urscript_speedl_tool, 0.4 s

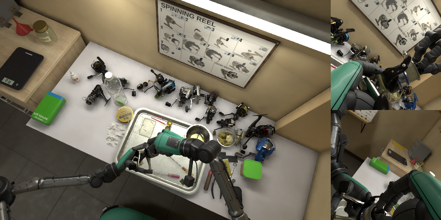R -32 782 147, -36 93 2, -85 -34 40, 6, tips 14 35 124, 24 54 125, 6 58 126, -10 41 57, -21 41 52. L -53 867 124, 99 5 -15, -15 1 -99, 75, tips 15 -1 125, 23 -94 125, 6 -88 125, -10 -43 54, -22 -42 51. Base. Camera 1039, 0 93 36, 100 0 0

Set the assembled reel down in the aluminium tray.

speedl(in_tool([0.001, -0.002, -0.001, -0.07, 0.03, 1.61]), a=5) # right
rq_move(255) # right
set_thumb([0.000, 0.000, 0.000]) # right
set_index([0.000, 0.000, 0.000]) # right
set_middle([0.000, 0.000, 0.000]) # right
set_ring([0.000, 0.000, 0.000]) # right
set_little([-0.001, 0.003, -0.003]) # right
speedl(in_tool([0.000, 0.000, 0.000, 0.00, 0.00, 0.00]), a=5) # left
rq_move(96) # left
set_thumb([0.000, 0.000, 0.000]) # left
set_index([0.000, 0.004, -0.001]) # left
set_middle([0.000, 0.000, 0.000]) # left
set_ring([0.000, 0.000, 0.000]) # left
set_little([0.000, 0.000, 0.000]) # left
set_base([0.000, 0.000, 0.000])
